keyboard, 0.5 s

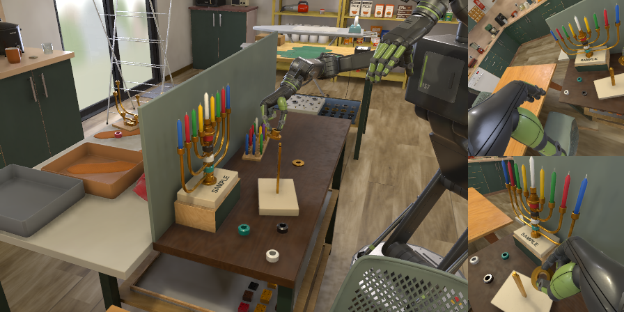R 130 489 1185, 5 83 -55, -100 1 -8, 7, tips 14 31 124, 16 60 125, 6 45 63, -10 43 56, -22 42 51. L 380 255 956, 0 100 0, 93 0 37, 96, tips 15 12 123, 21 -106 124, 4 -106 125, -13 -107 122, -28 -104 102. Base. Camera 1542, 0 45 89, 100 0 0

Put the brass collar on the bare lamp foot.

R> d8 r8 s19 q2 x7 thumb 0 -5 2 index -1 4 2 L> s1
